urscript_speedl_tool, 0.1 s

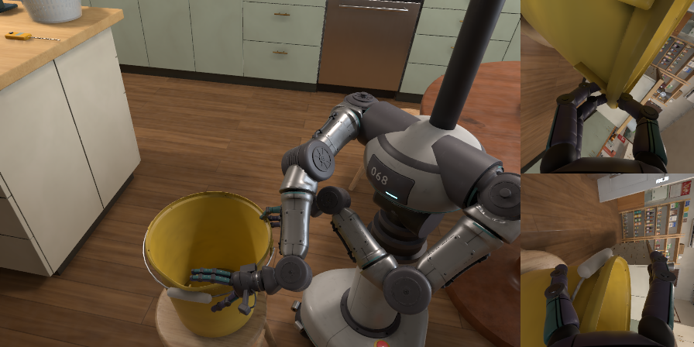R -92 612 411, -95 33 -1, -32 -94 11, 83, tips 0 -50 96, 8 49 97, -8 49 97. L 23 626 619, -84 52 17, -54 -81 -22, 5, tips 0 10 95, 8 -10 96, -8 -3 95. Camera 1327, 1 62 78, 100 -2 0

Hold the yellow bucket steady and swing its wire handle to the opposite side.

speedl(in_tool([-0.020, 0.008, 0.061, 0.00, 0.00, 0.00]), a=5) # right
rq_move(0) # right
set_thumb([0.000, 0.000, 0.000]) # right
set_index([0.000, 0.000, 0.000]) # right
set_middle([0.000, 0.000, 0.000]) # right
speedl(in_tool([0.000, 0.000, 0.000, 0.00, 0.00, 0.00]), a=5) # left
rq_move(255) # left
set_thumb([0.000, 0.000, 0.000]) # left
set_index([0.000, 0.000, 0.000]) # left
set_middle([0.000, 0.000, 0.000]) # left
